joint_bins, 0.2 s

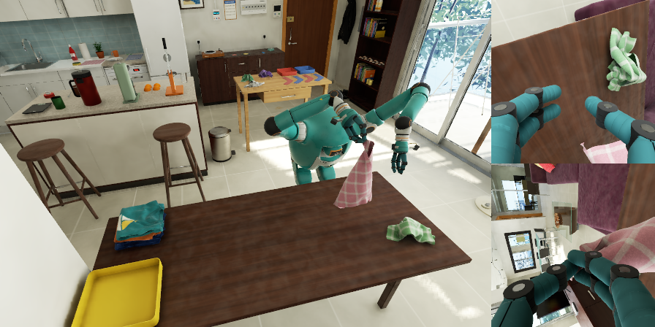R joints 150 76 -65 112 74 -84 -119, 569 -136 435, 89 15 -43, -42 -8 -91, 0, tips 0 -3 144, 12 2 146, -12 8 146. L joints 12 143 37 122 -68 49 46, 498 167 169, 46 -16 -87, 82 -29 49, 26, tips 0 22 145, 12 -21 147, -12 -21 147. Torso joints 310. Base. Camera 1352 -748 959, -81 13 -58, 19 98 -5

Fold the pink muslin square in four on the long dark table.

128 128 128 128 128 128 128 0 128 128 128 128 128 128 128 128 128 128 128 128 128 128 128 128 52 128 128 128 128 128 128 128 128 128 128 128 128 128
